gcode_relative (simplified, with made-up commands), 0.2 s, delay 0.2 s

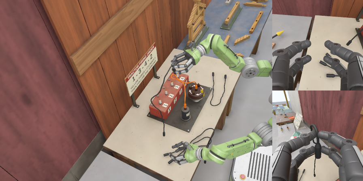R 614 163 512, 60 78 -17, 79 -61 0, 2, tips 18 -9 145, 18 9 144, -18 12 145, -18 -12 145. L 535 467 192, 86 -4 -50, -5 -100 0, 26, tips 18 21 147, 18 -21 147, -18 -21 147, -18 21 147. Base. Camera 271 1082 1423, 38 -57 -73, -90 -39 -16

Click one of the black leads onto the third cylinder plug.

T1 G91 G1 X0.0 Y0.0 Z0.0 A0.0 B0.0 C0.0 S0.0
T2 G91 G1 X0.0 Y0.0 Z0.0 A0.0 B0.0 C0.0 S26.1
